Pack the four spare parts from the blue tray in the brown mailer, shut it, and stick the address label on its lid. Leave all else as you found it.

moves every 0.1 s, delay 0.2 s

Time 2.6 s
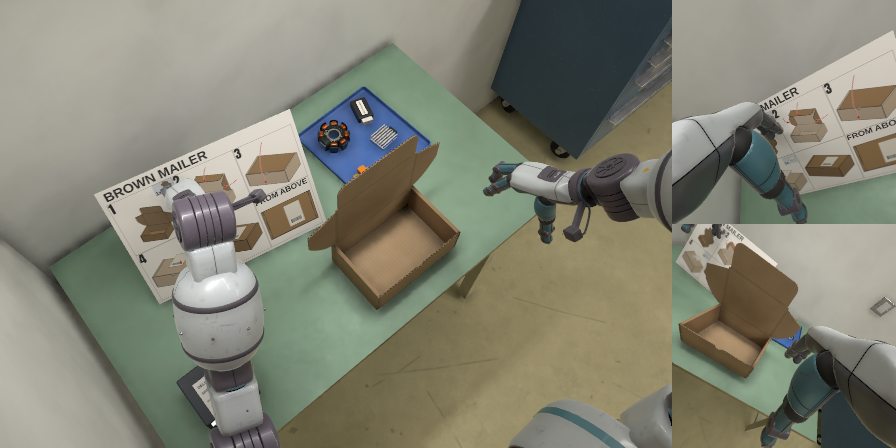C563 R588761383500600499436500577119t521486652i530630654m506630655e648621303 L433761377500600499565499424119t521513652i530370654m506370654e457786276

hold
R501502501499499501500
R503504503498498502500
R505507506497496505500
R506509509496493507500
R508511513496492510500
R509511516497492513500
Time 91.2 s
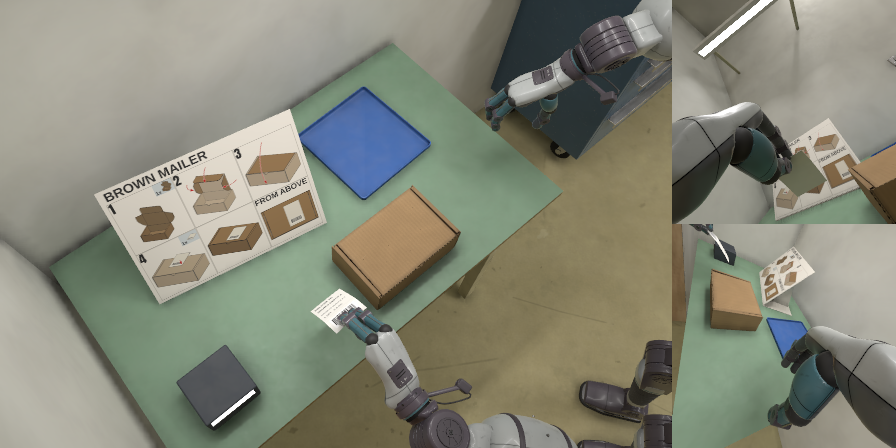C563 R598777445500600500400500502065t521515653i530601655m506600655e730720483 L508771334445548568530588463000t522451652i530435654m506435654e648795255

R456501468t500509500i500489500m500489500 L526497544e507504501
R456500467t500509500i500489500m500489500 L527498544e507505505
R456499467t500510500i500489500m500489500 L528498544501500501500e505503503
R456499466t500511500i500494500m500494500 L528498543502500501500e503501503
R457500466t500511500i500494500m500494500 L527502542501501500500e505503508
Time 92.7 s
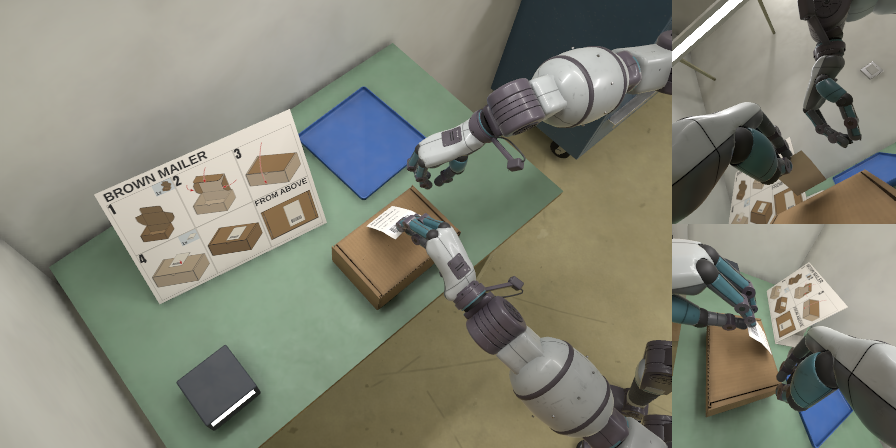C563 R551776410500600500400500502010t521543653i530573655m506574655e679742460 L535771380445550567532587462000t522451652i530435654m506435654e655798262

L502512499500496499500
L504516500499496500500
R498501499 L504517499499496500500
R492503495 L503515497499498499500
R485505490 L503513495499499498500
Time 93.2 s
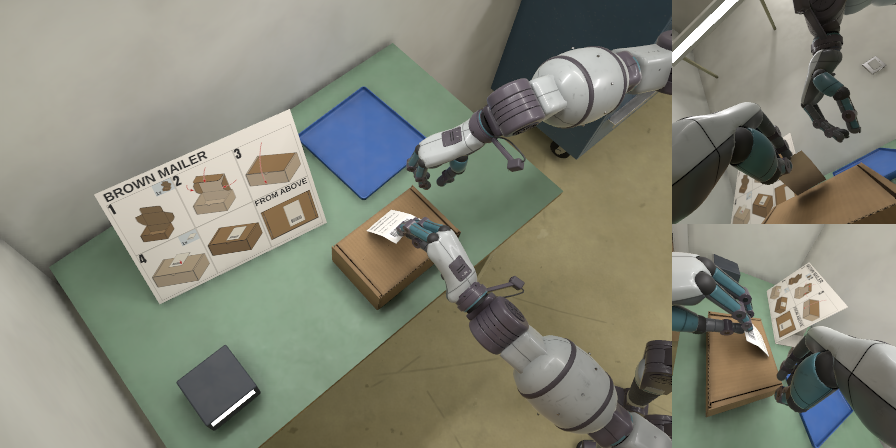C563 R551777410500600500400500502012t521542653i530574655m506575655e679742460 L537777379442551563534586463000t522451652i530435654m506435654e661801266

R478507485 L503512494498500498500
R473510483 L504513495498500498500
R472510483 L503512496498500498500
R472509483 L503512496497500498500
R473510482 L503510497497500498500
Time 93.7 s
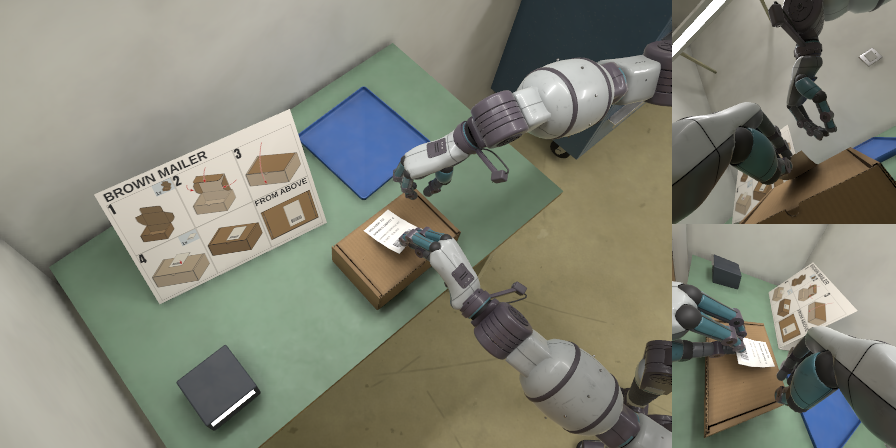C563 R541780403500600500400500501012t521542653i530574655m506575655e668745452 L538783377443554562537584461000t522451652i530435654m506435654e665802265

R475510483e478500481 L502507498498500498500
R479510485 L501503499
R483510488500499501500 Lt502491497m500505497
R489513490
R493512492
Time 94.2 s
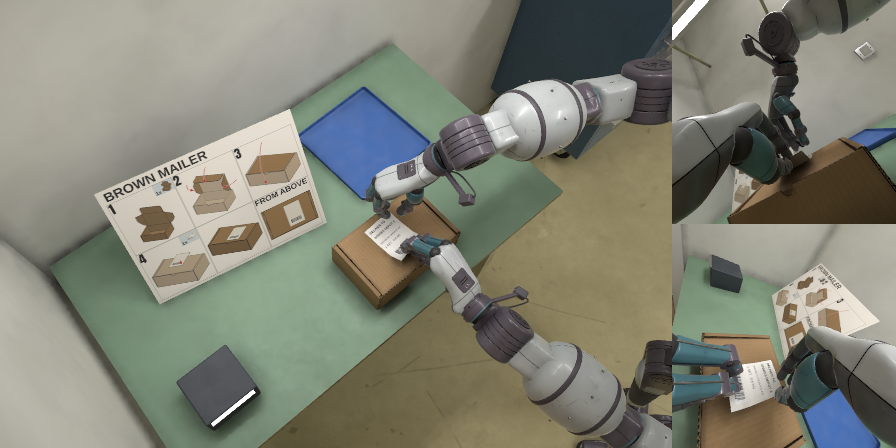C563 R527786394501600500400501501012t521542653i530574655m506575655e657746442 L539787376444558560539582458000t522451652i530435654m506435654e667803266

R495511494
R497511497
R499510499
R500510500
hold
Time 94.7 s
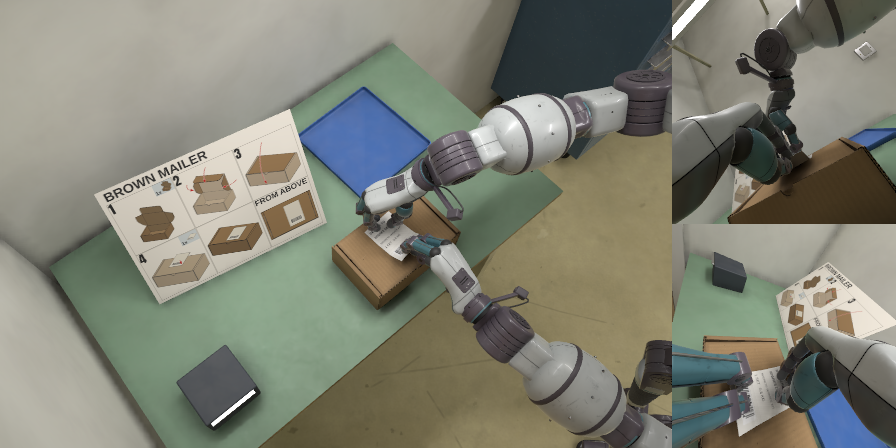C563 R524791391500600500400500500013t521541653i530574655m506575655e655747438 L539787376444558560539582458000t522451652i530435654m506435654e667803266

Rt501501500i500501500
hold
hold
Ri500501500 Lt501495499i500504499m500503499
Rt502501500 Lt500499500i500501500m500501500
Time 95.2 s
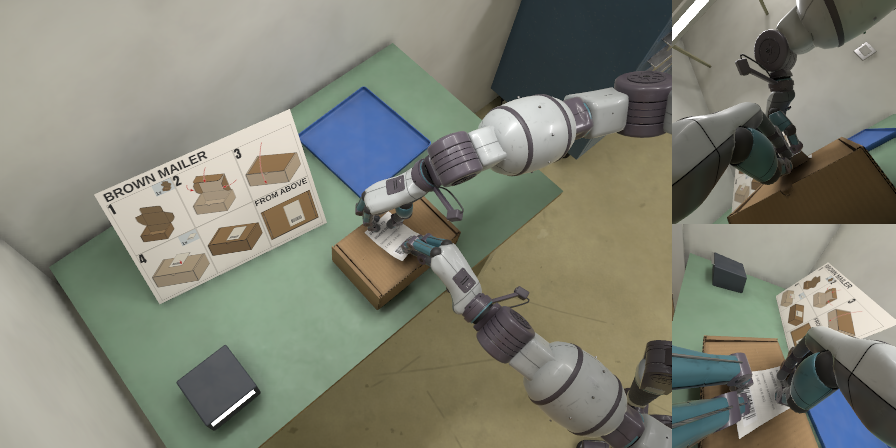C563 R524791391500600500400500500013t521541653i530574654m506574654e655748438 L540788376444558560539582458000t522451652i530435654m506435654e667803265

Lt500501500i500499500m500499500
Ri500501500
Lt500501500i500499500m500499500
Li500498500m500498500
Rt502502500 Lt500505500i500495500m500495500
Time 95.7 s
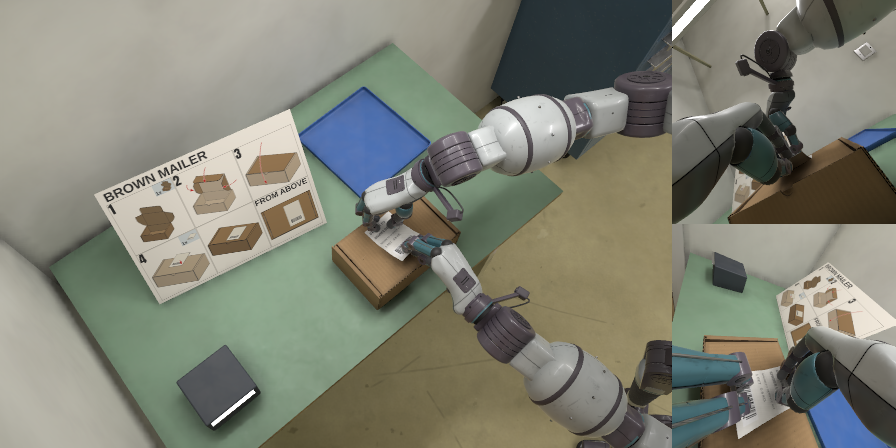C563 R524791391500600500400500500013t521541653i530574654m506575654e655748438 L540787375444558560539582458000t522453653i530433654m506433654e667803265

Ri500501501m500499500 Lt500510500i500491500m500490500
Rt503502500 Lt500511500i500492500
Lt500510500
hold
Rm500501500
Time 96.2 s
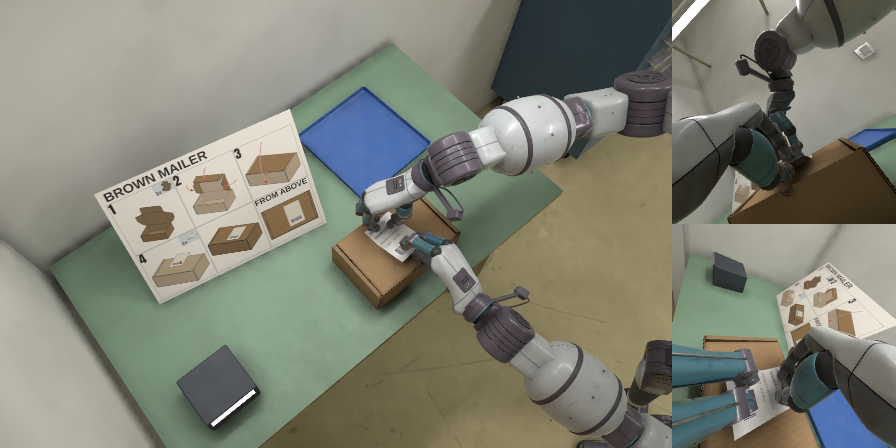C563 R524791391500600500400500500012t521541653i530574655m506574654e655748438 L540787376444558560539582458019t522463653i530424654m506424654e667803266

hold
Lt499500500
Lt500497500
Lt500495500
Rt503502500 L498501501499500499500t500495500
